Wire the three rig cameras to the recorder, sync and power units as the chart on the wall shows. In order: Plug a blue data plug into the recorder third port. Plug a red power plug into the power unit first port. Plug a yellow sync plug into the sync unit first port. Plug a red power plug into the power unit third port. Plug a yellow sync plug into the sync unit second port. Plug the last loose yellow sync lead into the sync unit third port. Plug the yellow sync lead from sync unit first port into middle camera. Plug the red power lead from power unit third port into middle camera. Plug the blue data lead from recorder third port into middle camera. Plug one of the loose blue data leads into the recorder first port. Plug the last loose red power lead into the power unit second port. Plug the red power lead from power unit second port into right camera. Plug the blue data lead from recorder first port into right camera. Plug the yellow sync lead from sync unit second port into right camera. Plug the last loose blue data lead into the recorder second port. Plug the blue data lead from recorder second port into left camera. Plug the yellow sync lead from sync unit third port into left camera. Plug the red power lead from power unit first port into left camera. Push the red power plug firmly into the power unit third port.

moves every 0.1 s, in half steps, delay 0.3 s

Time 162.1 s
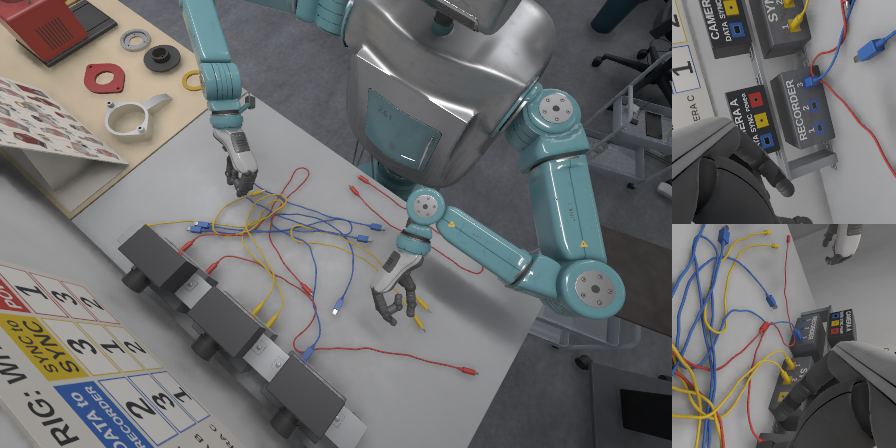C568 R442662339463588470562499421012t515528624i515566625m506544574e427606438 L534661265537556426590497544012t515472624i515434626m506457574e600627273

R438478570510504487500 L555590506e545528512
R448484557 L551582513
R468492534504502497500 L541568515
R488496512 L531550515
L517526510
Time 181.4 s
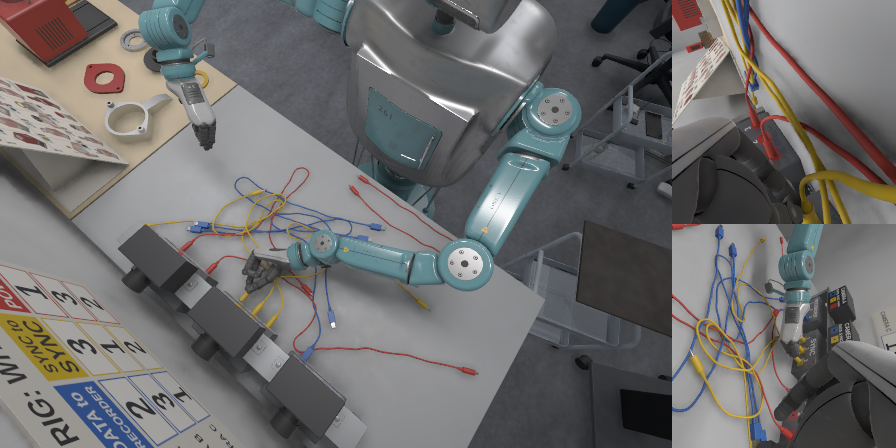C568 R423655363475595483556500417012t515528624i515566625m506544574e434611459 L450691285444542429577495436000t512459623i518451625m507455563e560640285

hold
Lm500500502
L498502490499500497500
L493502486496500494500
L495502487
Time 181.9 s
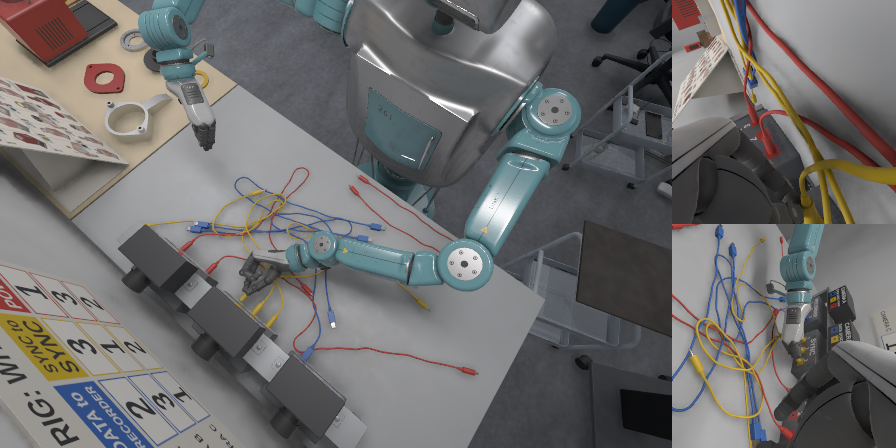C568 R423655363475595483556500417012t515528624i515566625m506544574e434611459 L450690283444541428577495437000t513459623i517448626m507456569e559640285

hold
L501502494
hold
hold
L497502492497500496500
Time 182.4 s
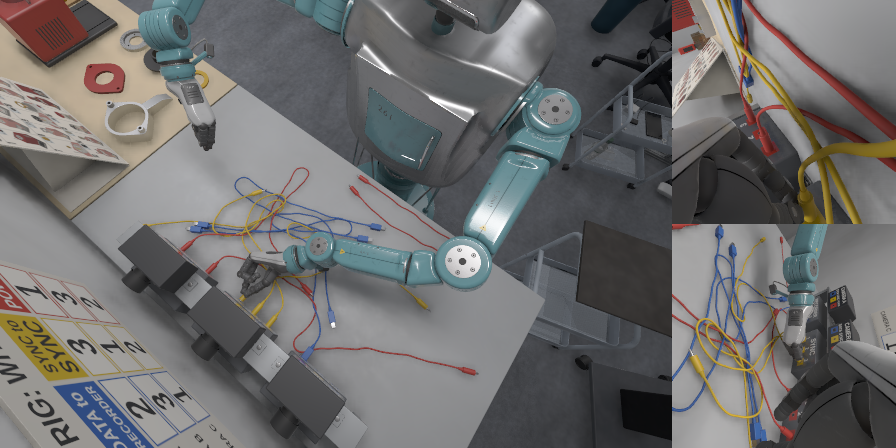C568 R423655363475595483556500417012t515528624i515566625m506544574e434611459 L449690282445541428577492436000t513459623i517448626m507456570e558638285

L494500488494500493500
L494500488
hold
hold
hold
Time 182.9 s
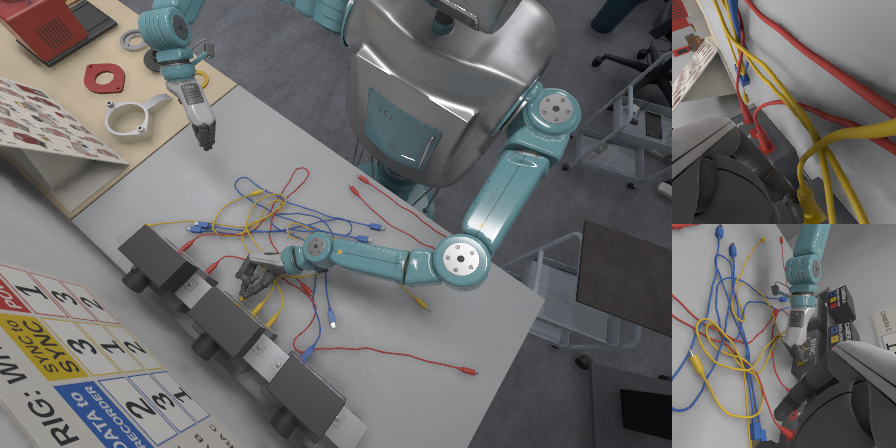C568 R423655363475595483556500417012t515528624i515566625m506544574e434611459 L448690281445541427576488436000t513459623i517448626m507456570e557636285

hold
hold
L500500500500500500500
hold
Li501506498
hold
hold
Lt502499500i501503499m500500499
L498500499500498500500
Lm500500499
Lm500500499
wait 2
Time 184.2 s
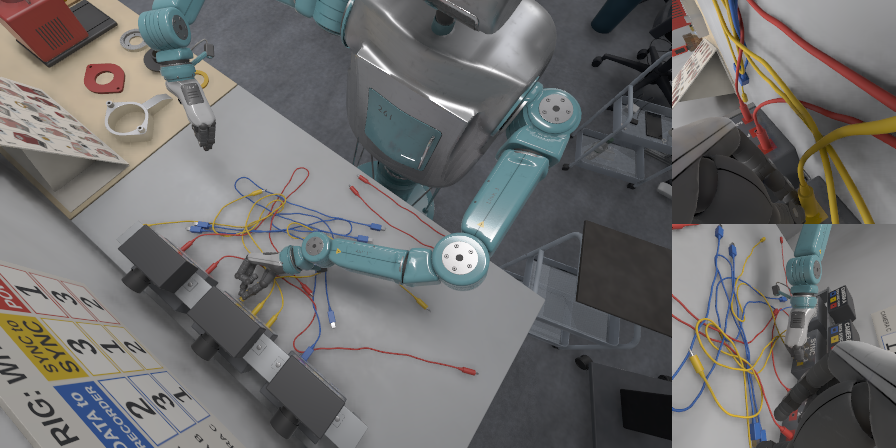C568 R423655363475595483556500417012t515528624i515566625m506544574e434611459 L448689281446541427577488437000t514460624i517448625m507456569e556635286

L498500495498500499500
L495500491497500496500
L494500493
hold
hold
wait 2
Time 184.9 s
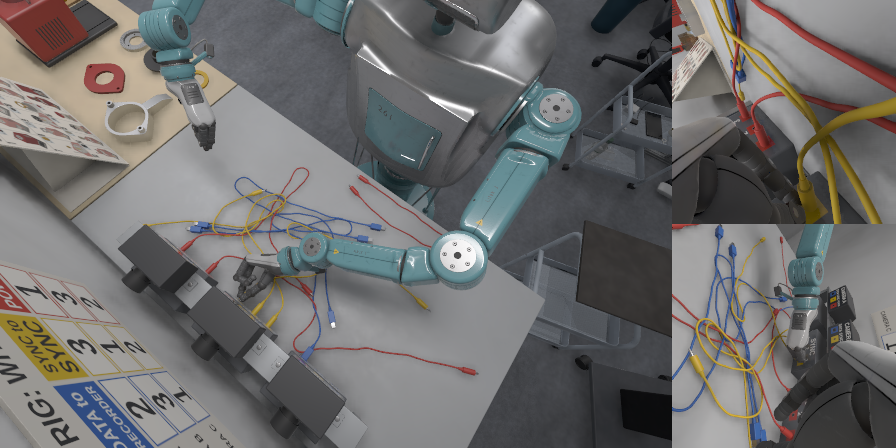C568 R423655363475595483556500417012t515528624i515566625m506544574e434611459 L447689280447541426577486437000t514460624i517449625m507456569e555634286

L500500500500498500500
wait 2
Li500502499
Lt501501500i499498500m500500501
Lt501508500i498491500m500500504
Lt501511500i498487500m500500505
Lm500500502
Lm500500502
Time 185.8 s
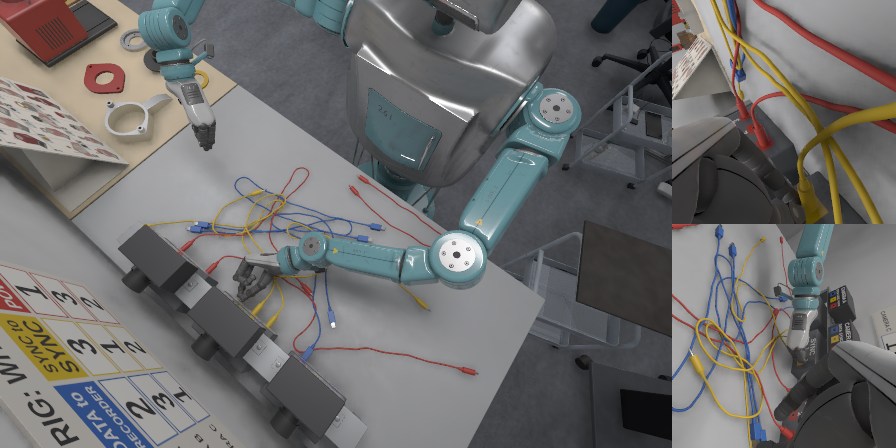C568 R423655363475595483556500417012t515528624i515566625m506544574e434611459 L447689280447541425577486438000t514460624i517448625m507456569e554634286

Li500497500
hold
hold
hold
hold
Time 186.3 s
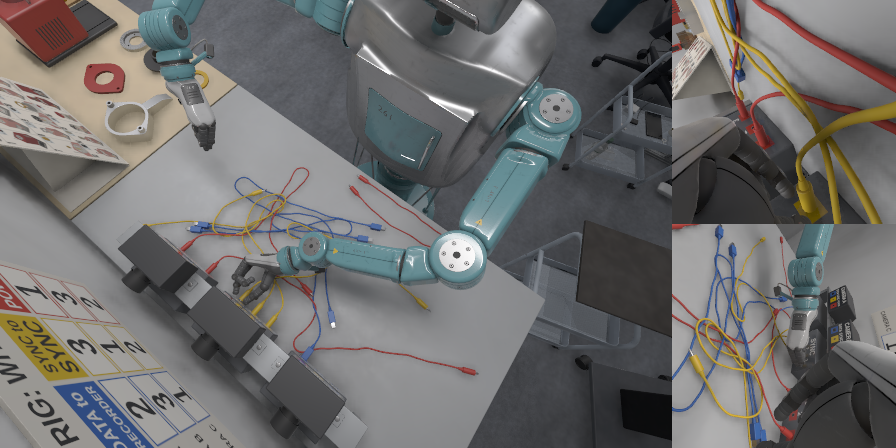C568 R423655363475595483556500417012t515528624i515566625m506544574e434611459 L447689280447541425577486438010t515471624i515435625m507457574e554634286

hold
L506504505503500504500
L512508512507502508500
L516510514508502511500
L515508511508502511500
L514508513508502511500
L514508513506502510500
L509504509504500506500
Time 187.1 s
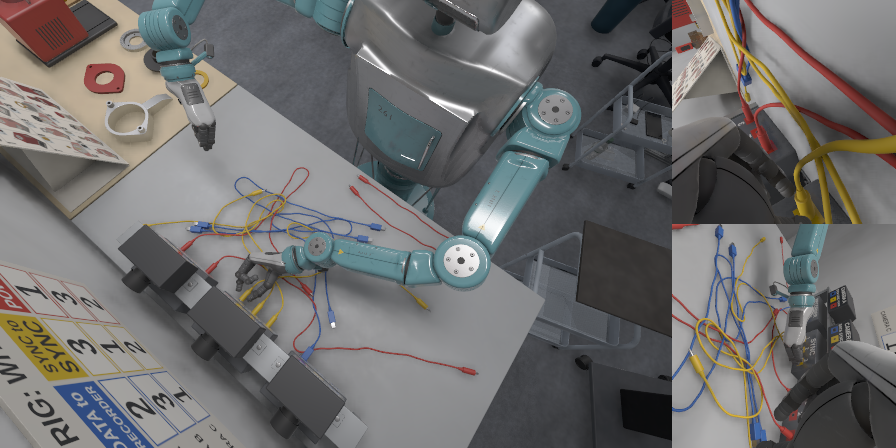C568 R423656363475595483556500417012t515528624i515566625m506544574e434611459 L449690282445542427577491437010t515471624i515435625m507457574e558638285

hold
hold
hold
Lt500496500i500504500
hold
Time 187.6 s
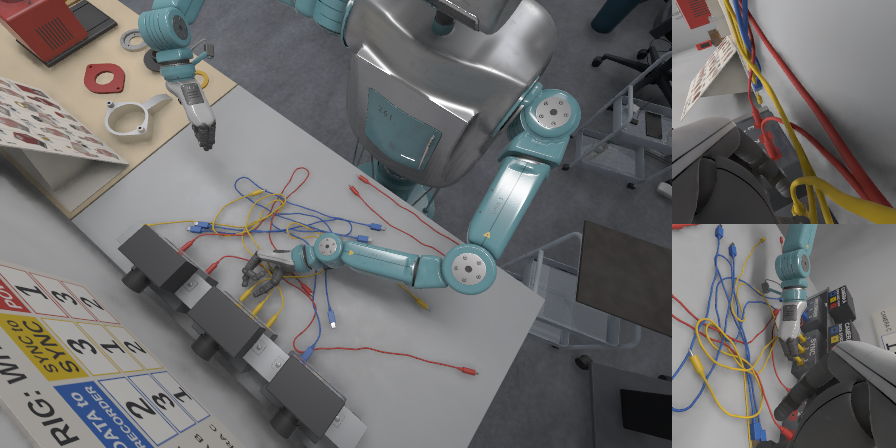C568 R423656363475595483556500417012t515528624i515566625m506544574e434611459 L452692285442541430577500436010t515471624i515435625m507457574e563644285

Lt500496500i500504500
Lt500497500i500505500
L502500501t500497500
Lt500497500i501505500
L500502500t500497500i501505500
Lt500497500i501505500
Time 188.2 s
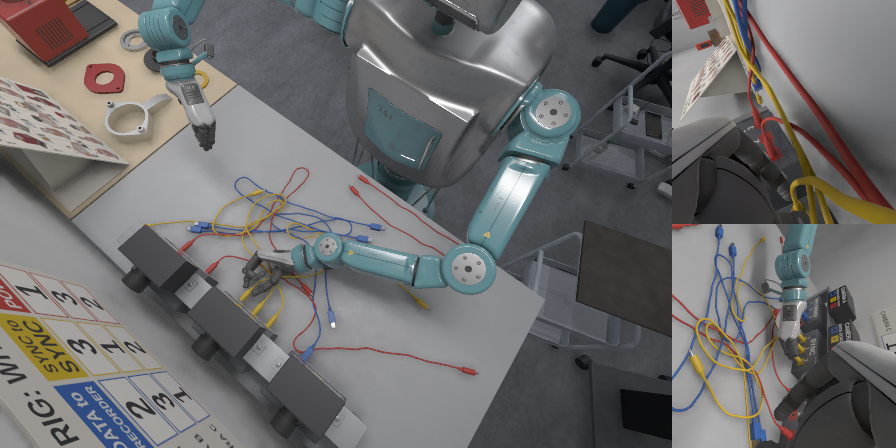C568 R423656363475595483556500417012t515528624i515566625m506544574e434611459 L452692285442541430577500436004t515467624i515439625m507457574e563644285

Lt500497500i500503500
Lt501496499i501505498
Lt501487495i502514494m500500497
Lt502479491i504522489
Lt503476490i505524488m500500497
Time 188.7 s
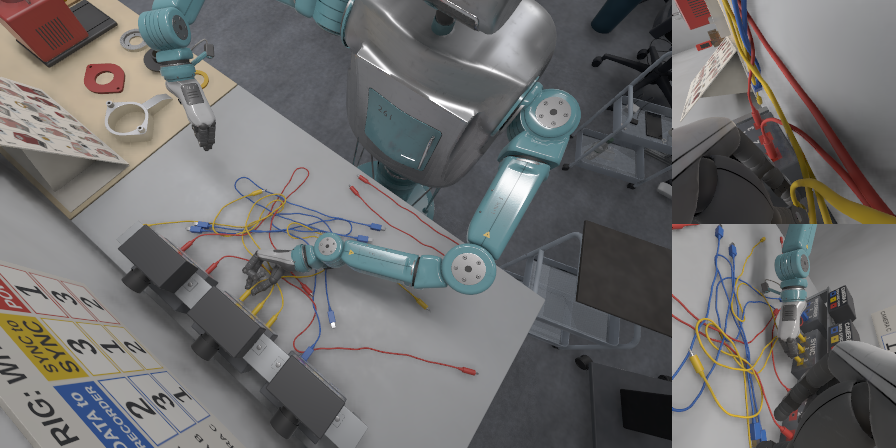C568 R423655363475595483556500417012t515528624i515566625m506544574e434611459 L452692285442541430577500436000t515463624i516446626m507457574e563644285

L500500500t502484494i503518493m500500497
Lt501491497i502511496m500500497
Lm500500497
Lm500500497
L498498495499500497500t502490497m500500497
L494496490497500496500
Lt502489496i502512495m500500497
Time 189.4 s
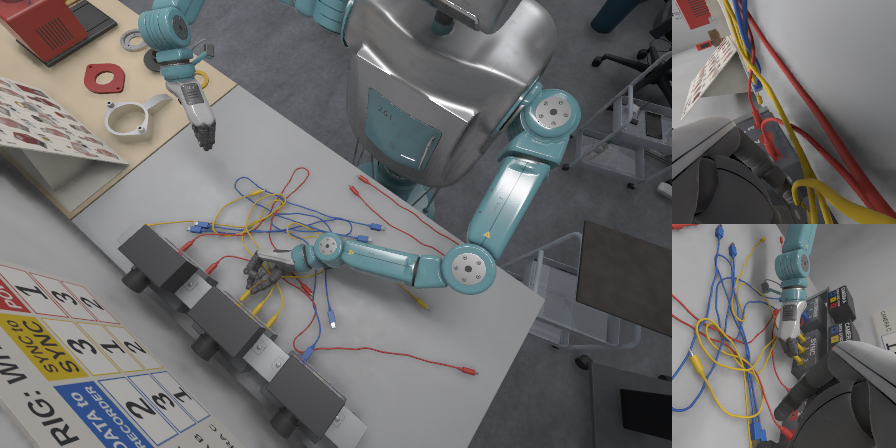C568 R423656363475595483556500417012t515528624i515566625m506544574e434611459 L452692285442541430577500436000t514462624i518447625m507456568e563644285

Lt501486495i502514494
Lt502483494i503517493m500499498
Lt502481493i503519492
L495500491498500499500t503476490i505524488
L493498486497500496500t504471486i506528484
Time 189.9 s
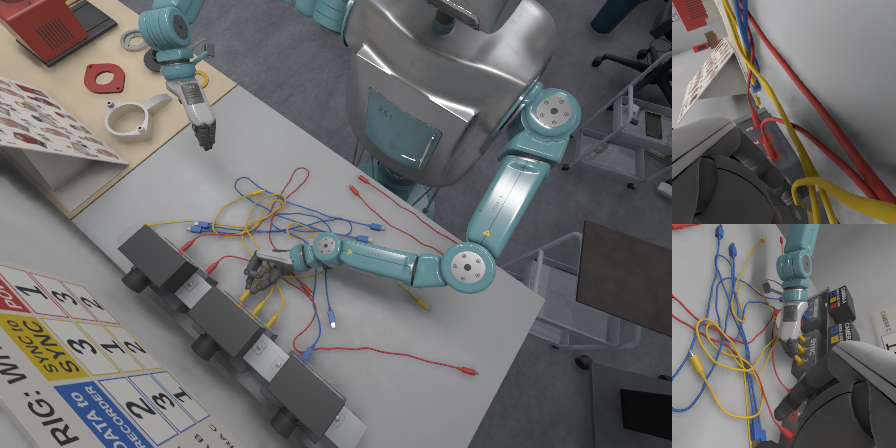C568 R423655363475595483556500417012t515528624i515566625m506544574e434611459 L451692285442542430577498436000t515462624i516447625m507456564e562643285

L494502484496502494500i504525485
hold
hold
hold
Lt504473487i505526485
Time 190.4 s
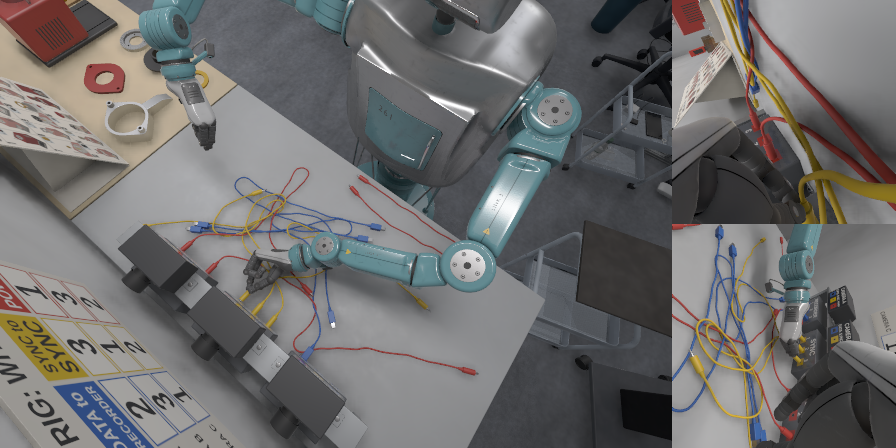C568 R423655363474595483556500417012t515528624i515566625m506544574e434611459 L451691285442542430575495435000t515459623i517451624m507455563e561641285

L496504485498498499500t506479491i504521489
L497502483496498498500t506484494i503517492m500500501
L492500479495498496500t505488496i502512495m500500502
L491498476495498496500t505492498i501507497m500501503
Lt504497499i500502499m500501504
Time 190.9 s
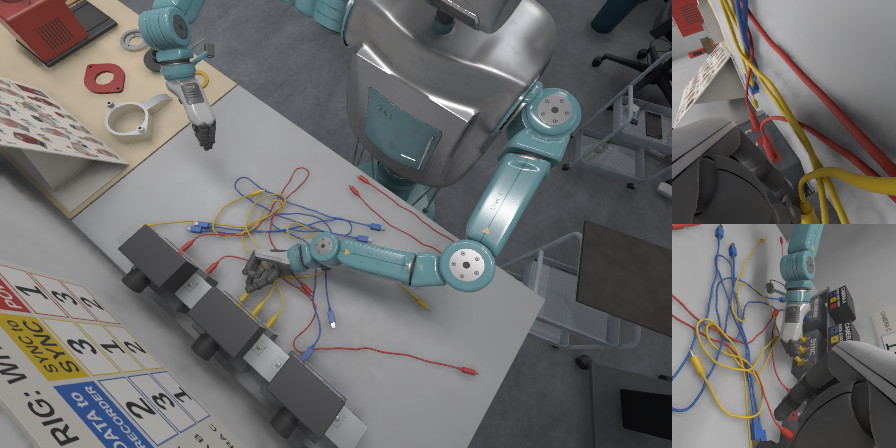C568 R423655363475595483556500417012t515528624i515566625m506544574e434611459 L450691285442542430575495434000t511458622i517452624m507455563e560640285

L497506483t503496499m500501504
Lt503495499i501506498
Lt502494499i501507498m500500502
Lt502493498i501508497
L501506494499498497500t503491497i502509496
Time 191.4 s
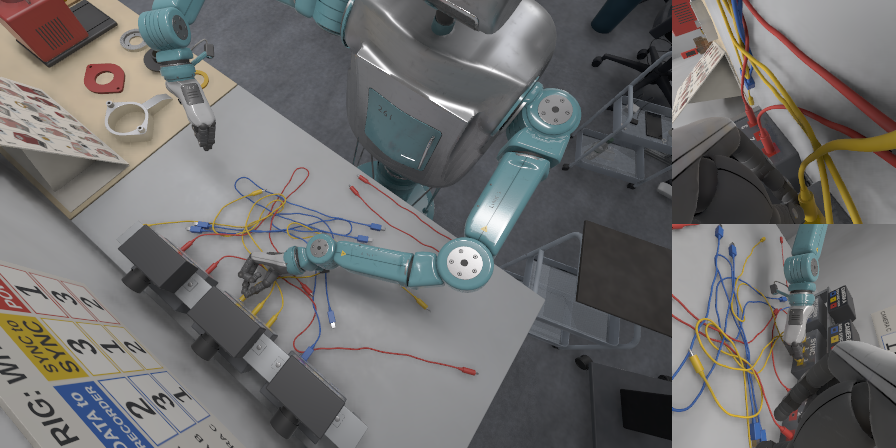C568 R423655363475595483556500417012t515528624i515566625m506544574e434611459 L449690282443541429575492435000t513460623i517449625m507457568e559638285

L498504490497498496500t503490497i502511496
L495504487496498494500t503489496m500500499
L497504488496498494500t503489496i502513495
L500504491t503487495i502514494m500500498
Li503515494
Lt504486494i503516493m500499498
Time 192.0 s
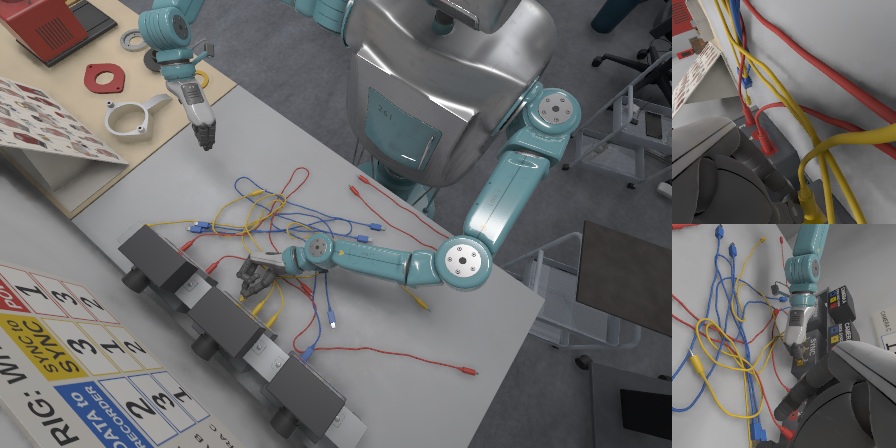C568 R423655363475595483556500417012t515528624i515566625m506544574e434611459 L449690282444541428575489435000t513459623i517449625m507457569e557636285

Lt504485494i503517492
Lt504484494i503518492m500500498
L501502498500500500500t504483493i503519491
Li503519491m500500499
Lt504483492i503519490m500499499
L501502498t505483491i505520490m500499499
Lt505482491i505520490m500500499
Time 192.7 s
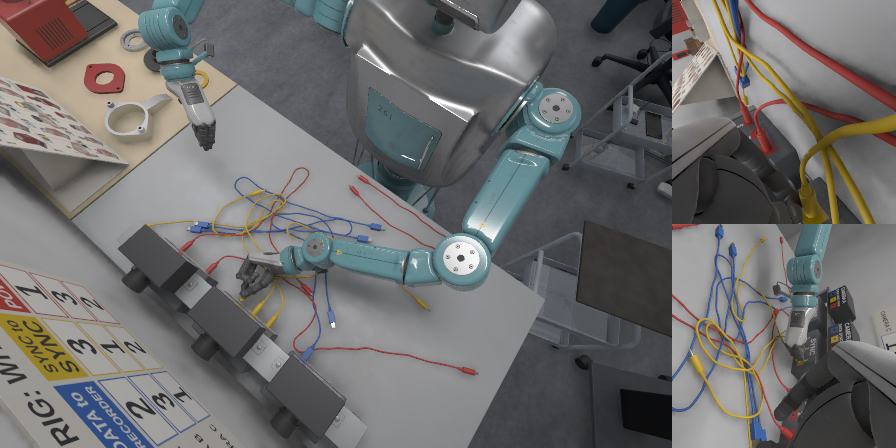C568 R423655363475595483556500417012t515528624i515566625m506544574e434611459 L448689281445541428575488435000t512457623i518450625m507456566e556635285

Lt505490495i504512495m500500497
Lt504495497i503507497
L503504499t503501499i500502499m500500501
L509508500t501513502i495490501m500502507
L511504505t501518503i496481502m499500508
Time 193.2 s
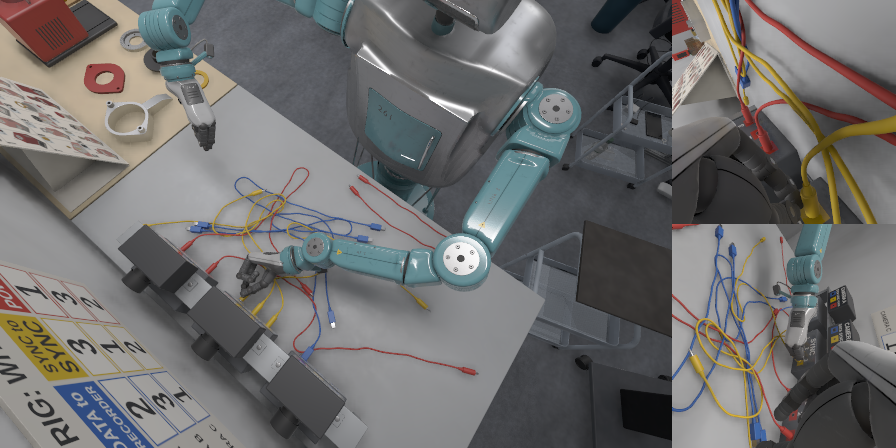C568 R423655363475595483556500417012t515528624i515566625m506544574e434611459 L448689282444541428575488435000t513455621i523451625m507455563e556635285

L509504509t501516503i497481502m499499507
L507504508507498499500t500509501i497488500m500500506
L506504507515496501500t501503501i498497500
L506506505517496501500t501500500i499502499m500500502
L506508505518496500500
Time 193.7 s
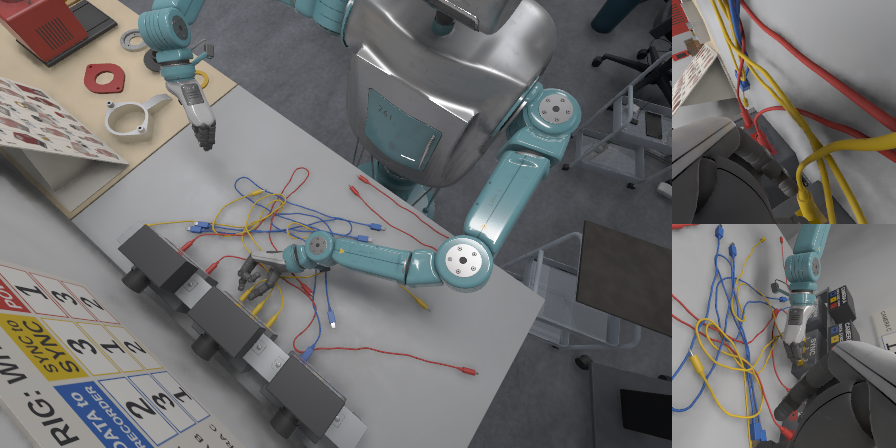C568 R423656363475595483556500417012t515528624i515566625m506544574e434611459 L450690283445542428576488436013t513472623i517433627m506456571e557635285

L505508503518496500500t501498501
L505506503515498501500i499500500
L504504502509498500500
Lt500499500
hold
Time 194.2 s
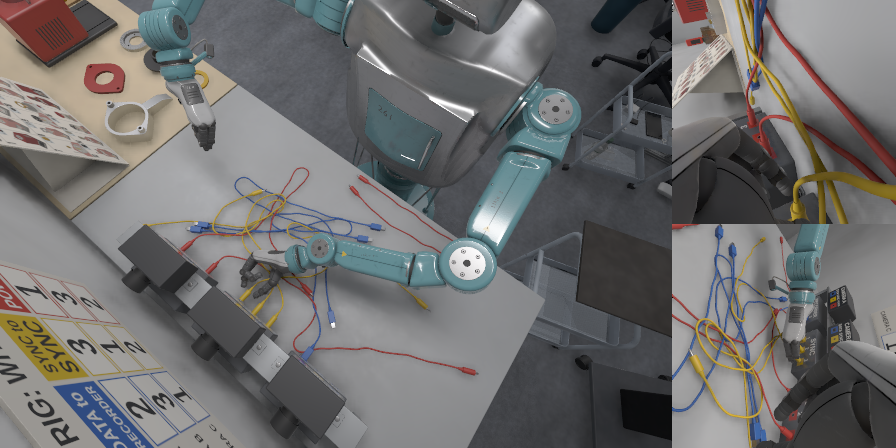C568 R423655363475595483556500417012t515528624i515566625m506544574e434611459 L451692284448553433578498437013t514473624i516433626m506456574e559636284

hold
Lt500498500i500502500
L502498501t500495500i500504500
Li500505500
Lt500495500i500505500
Lt500496500i500505500
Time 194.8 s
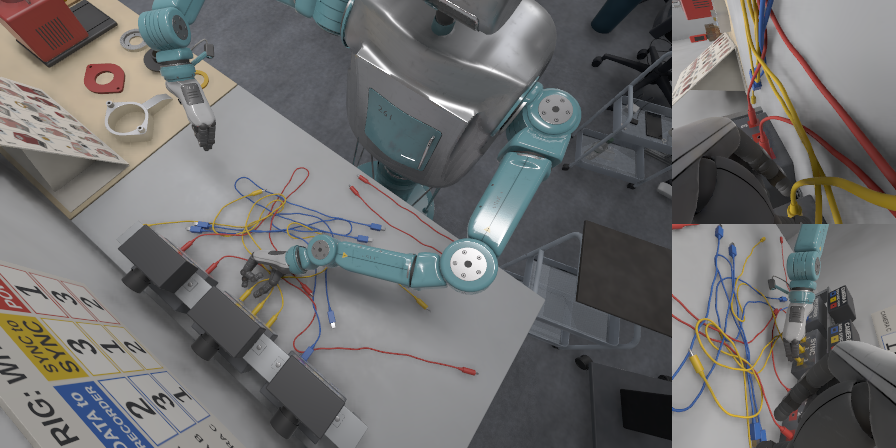C568 R423655363475595483556500417012t515528624i515566625m506544574e434611459 L452692284448555434578500438011t515471624i515434626m506456574e559636284

Lt500496500i500505500
Lt500496500i501505500
Lt500495500i501505500
Lt500497500i501506500
Lt501495498i501506498m500501499
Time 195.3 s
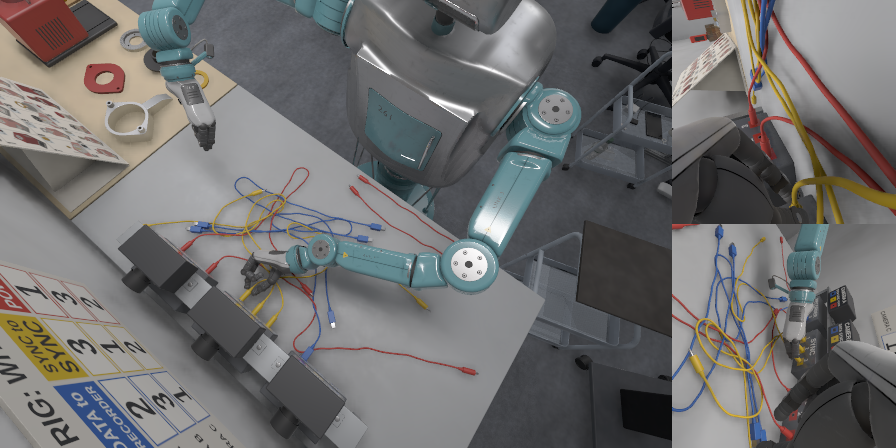C568 R423656363475595483556500417012t515528624i515566625m506544574e434611459 L452692284448554434578500438000t515464624i516441626m506456574e560636284

L500502500t501490496i502510496m500500497
Lt502483494i503517493
Lm500500497
Li502518494m500500497
Lt502484494i502518493m500500497
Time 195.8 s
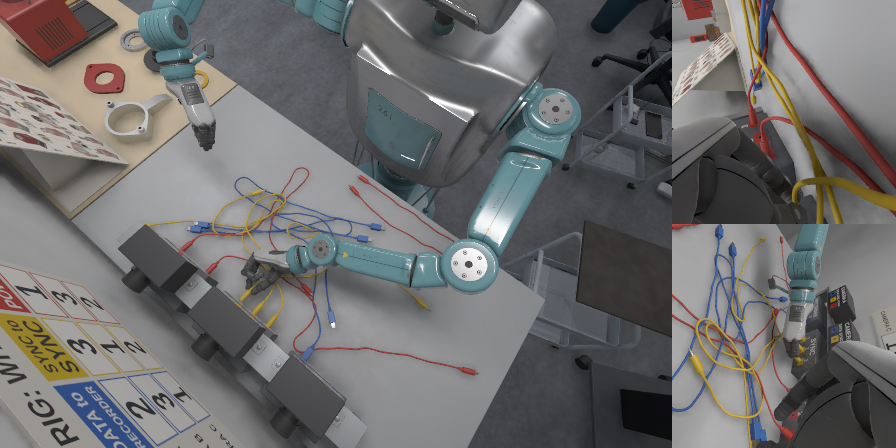C568 R423656363475595483556500417012t515528624i515566625m506544574e434611459 L452692284448554434578499438000t515462624i517444626m506456572e560636284

Lt502483494m500500497
L498500499t502481493i502520491m500500497
L497500496499504497500i500520491m500500497
L494498493496506494500t503483494i500517493m500500497
L495498491t504481493i502519492m500500497
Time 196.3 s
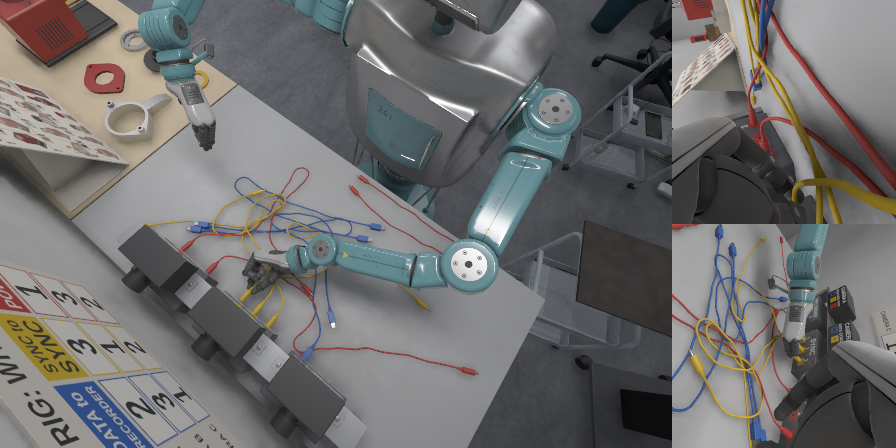C568 R423656363475595483556500417012t515528624i515566625m506544574e434611459 L452692285448554434578500438000t515461624i520446626m506456568e560636284

L495498491
hold
hold
L496498494i502518492m500499499
L498496495t502487495i501512495m500499501
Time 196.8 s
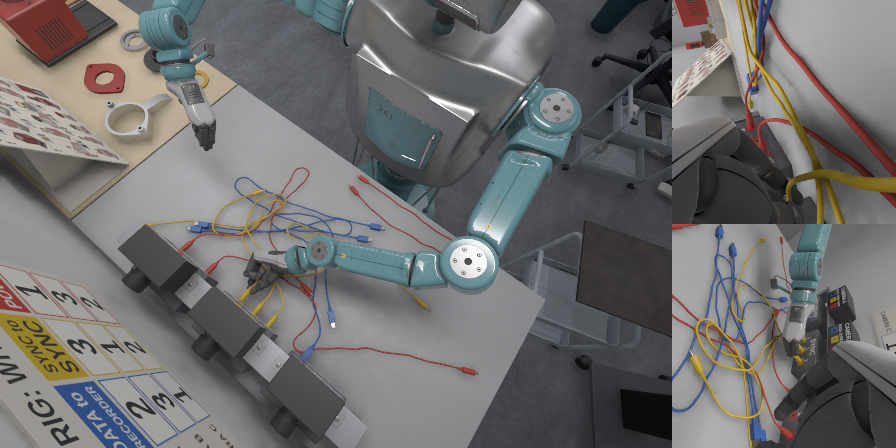C568 R423655363475595483556500417012t515528624i515566625m506544574e434611459 L452692284448555435577497436000t513460624i518448626m506456563e558634284

Lt501500499i499498499m500500506
Lt500511500i498486500m500503508
L499494497t499514501i498484501m500501504
L497494496t499514501i498484501m500500502
L494500493498500504500m500500502
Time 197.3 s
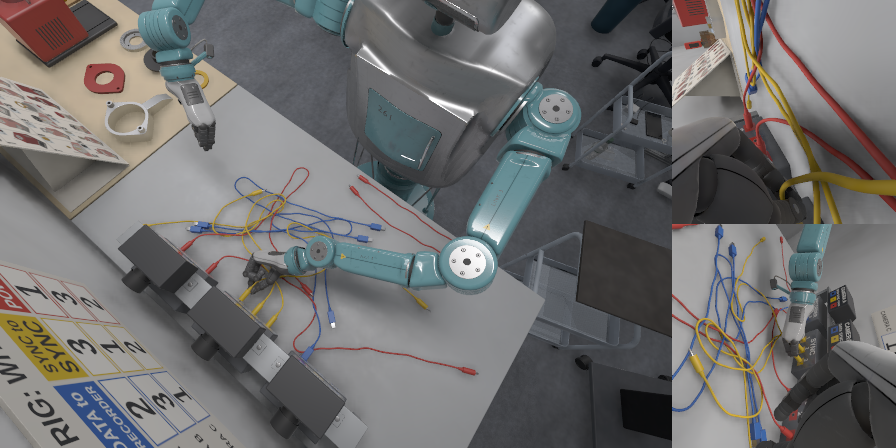C568 R423656363475595483556500417012t515528624i515566625m506544574e434611459 L452693284448555435577496436000t516458624i517451624m506455565e558634284

L488500488497498505500t500502500i500498500m500501503
L487500485497496505500t500499500i500502500m500500502
L487498485499496506500m500500502
L493500492m500499502
L497500496499500502500
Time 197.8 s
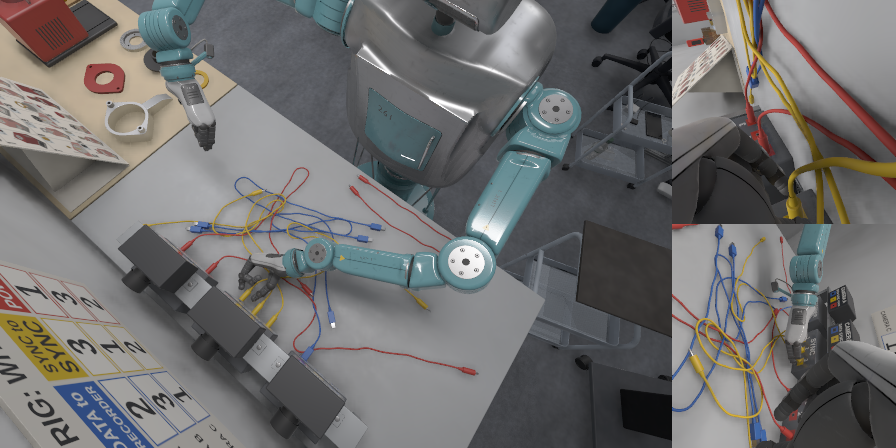C568 R423656363475595483556500417012t515528624i515566625m506544574e434611459 L450692282447553434577498437013t515473624i515433625m506458572e558635284

hold
hold
L503502504
L506502507
hold
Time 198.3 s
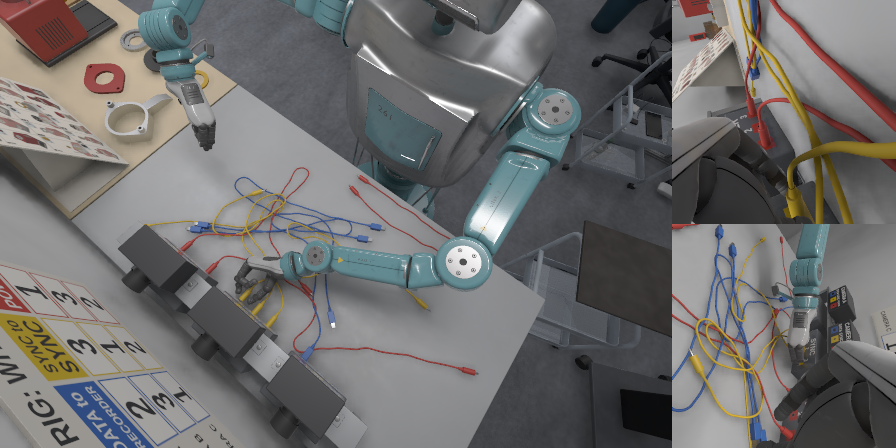C568 R423656363475595483556500417012t515528624i515566625m506544574e434611459 L448692280447551433578499438011t515472624i515434625m506457574e558637285

hold
hold
L500500500t500495500i500504500
hold
Li500504500
Lt500496500i500504500
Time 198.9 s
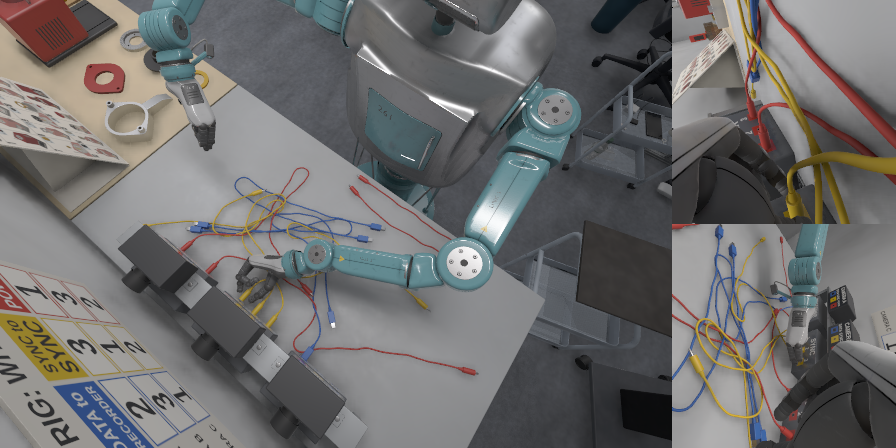C568 R423656363475595483556500417012t515528624i515566625m506544574e434611459 L449692281447551433578499438011t515472624i515434625m506457574e558638285

Lt500496500i501504500
Lt500498500i501504500
Li500501500
Lt502481493i503518493m500500499
Lt505463481i507534481m500500497
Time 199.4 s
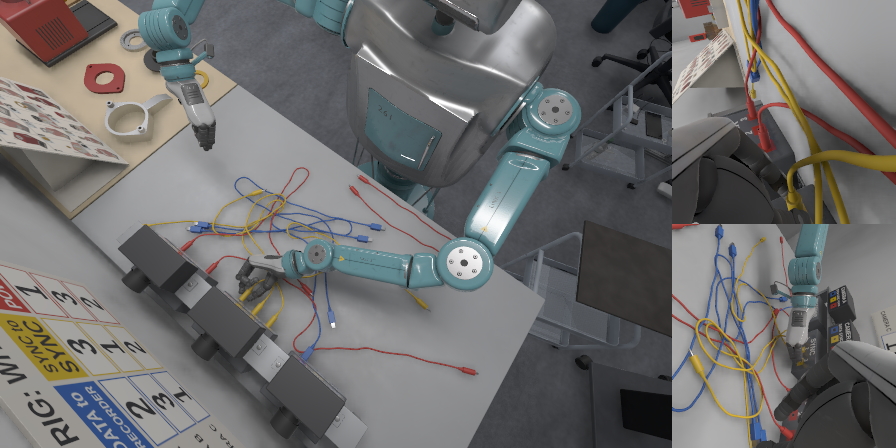C568 R423656363475595483556500417012t515528624i515566625m506544574e434611459 L449692281447551433578499438002t516466625i516440625m506457574e558638285

Lt507453469i510543468
Lm500500497
Li510543468m500500497
Lt506460476i509540474m500500497
Lt505467483i508536480m500500497
Lt504473488i506530485m500500497
Lt502480492i504524490m500500497
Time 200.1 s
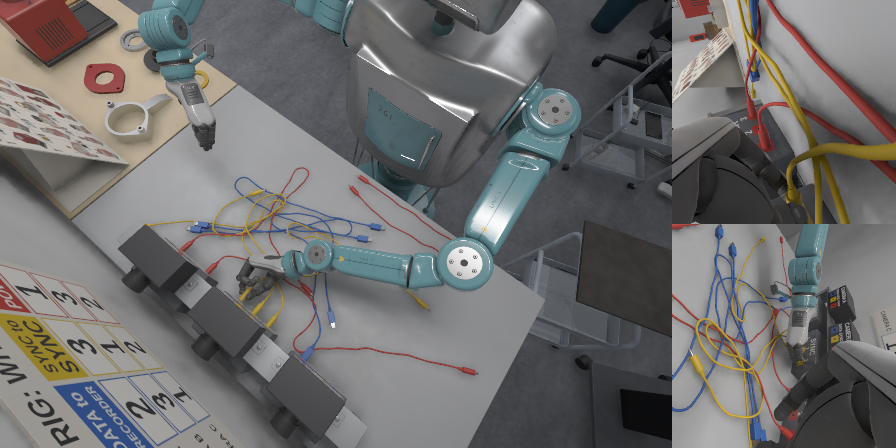C568 R423656363475595483556500417012t515528624i515566625m506544574e434611459 L449692281447551433578499438000t515462623i516441625m506456570e558638285

Lt502478491i504523490m500500497
hold
Lt503477491m500499497
hold
Lt503476490i502524489
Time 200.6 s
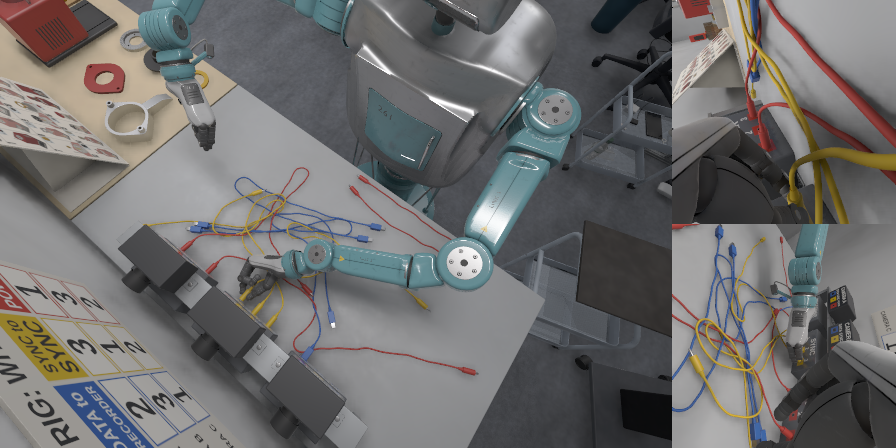C568 R423655363475595483556500417012t515528624i515566625m506544574e434611459 L449692281447551433578499438000t515464624i518442625m506456565e558638285

hold
Lt504474489i503525488
Lt504477491i504523490
Li504522490
L499500497498502499500
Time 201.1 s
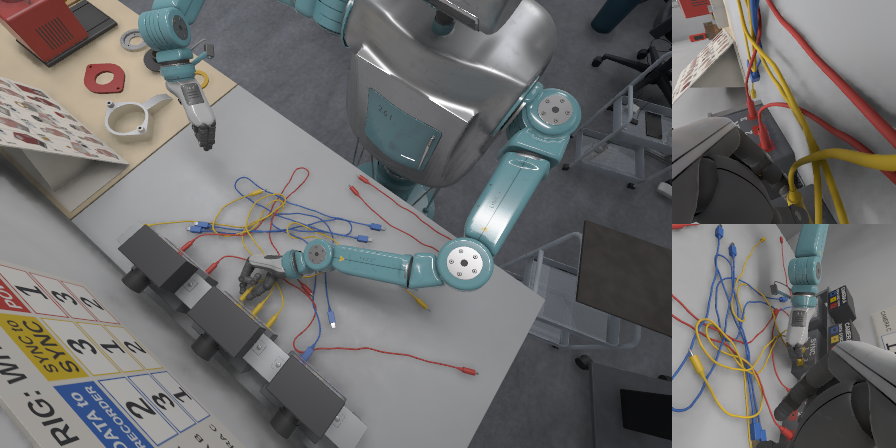C568 R423656363475595483556500417012t515528624i515566625m506544574e434611459 L449692281447551433578499438000t515464624i516442625m507455562e558638285

L496500494495504496500
L495500491495504496500
L494498493497502496500t504472487i504527486
L496500494t504468484i505532483
Lt504463480i506535479
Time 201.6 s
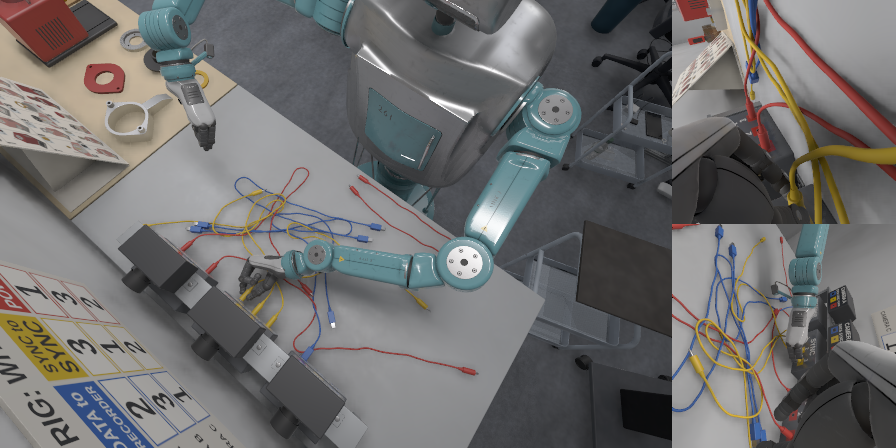C568 R423655363475595483556500417012t515528624i515566625m506544574e434611459 L449692281446551433577497436000t516464624i518442625m507455562e558637285

Lt505459476i509538475
L495500491498500499500t506454470i511543468
L493500486495502496500
L492500485494504495500t506455470
L493500486
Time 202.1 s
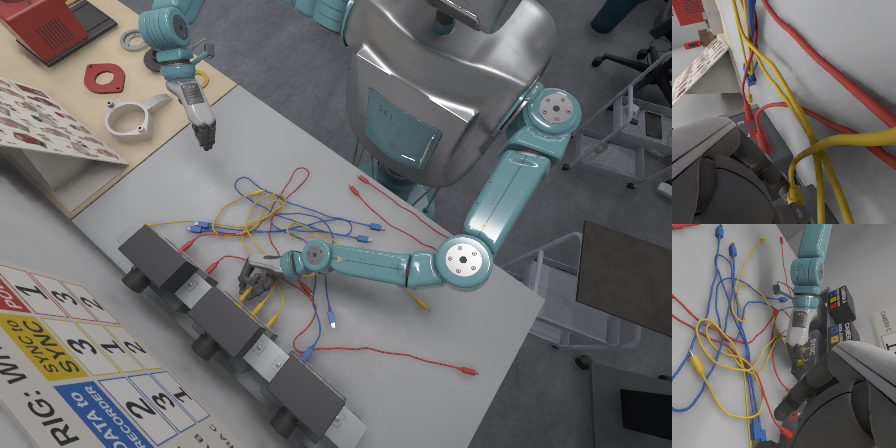C568 R423655363475595483556500417012t515528624i515566625m506544574e434611459 L449692281446551433576496436000t517463624i516443625m507455562e557635285

L493500486
L493500486500498500500t504457472
hold
hold
L492500485496500498500
